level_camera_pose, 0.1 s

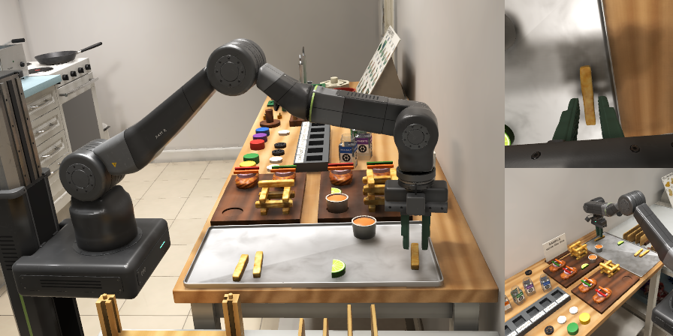R 263 537 984, 0 100 0, 97 0 -25, 23. Base. Camera 580, -3 34 94, 100 9 0
R566634496500600500597500475023 B500500500

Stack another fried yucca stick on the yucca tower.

R566637496500600500597500474023
